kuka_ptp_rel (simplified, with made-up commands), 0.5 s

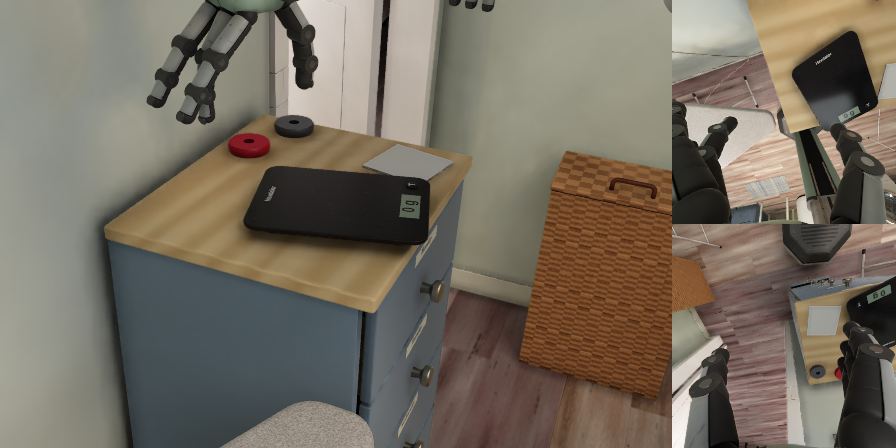R joints -31 137 42 113 -72 35 58, 477 -293 237, 0 0 -100, 0 100 0, 126, tips 0 -75 145, 23 74 147, 0 74 147, -23 74 147. L joints 129 27 -122 99 -69 31 -124, 549 151 203, 3 -4 -100, -23 -97 3, 110, tips 0 65 146, 23 -102 129, 0 -63 148, -23 -102 129. Torso joints 834. Camera 100 757 479, 44 -75 -50, -85 -52 4

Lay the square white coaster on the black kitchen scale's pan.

L: PTP_REL {A1 -4.85, A2 -5.37, A3 2.51, A4 1.31, A5 7.95, A6 -4.43, A7 -9.96}
L: GRIP(94.3)
L: SET_thumb({thumb_x 0.0, thumb_y -9.6, thumb_z 0.5})
L: SET_index({index_x 0.0, index_y 1.3, index_z 1.7})
L: SET_middle({middle_x 0.0, middle_y 13.4, middle_z -0.1})
L: SET_ring({ring_x 0.0, ring_y 1.3, ring_z 1.7})
